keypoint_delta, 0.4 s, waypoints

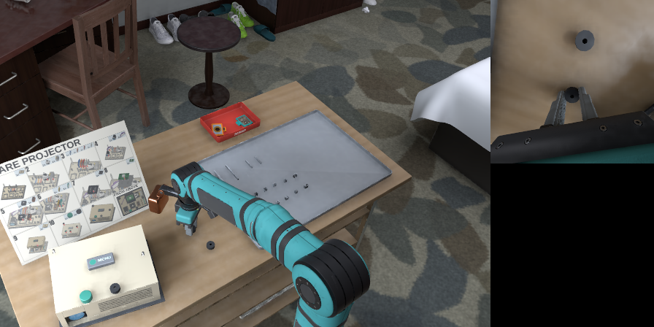R -101 1198 875, 0 100 -1, -31 -1 -95, 24. Camera 1216, 4 72 70, 100 -6 0

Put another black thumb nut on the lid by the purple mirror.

R478415490490500490509500511
